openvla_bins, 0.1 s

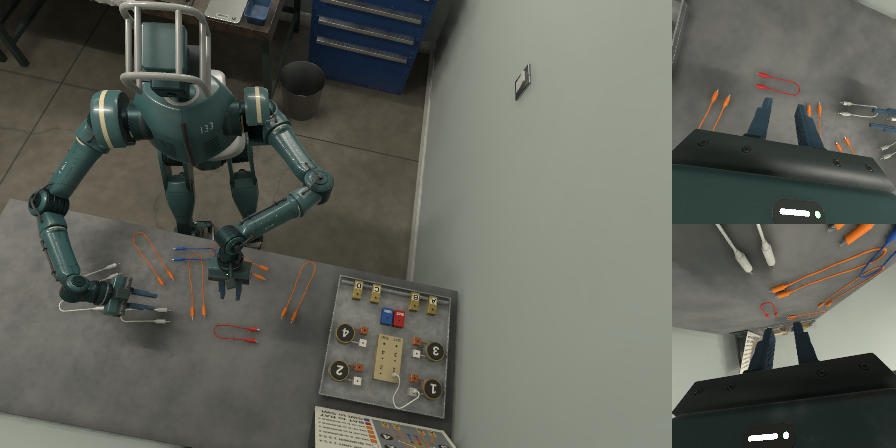R -566 238 1255, 74 29 60, 2 -91 41, 27. L -304 204 1182, -15 78 60, -99 -13 -8, 33. Base. Camera 2203, 12 -41 -91

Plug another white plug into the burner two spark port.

127 131 134 128 128 128 62 118 121 131 126 129 132 76 128 128 128
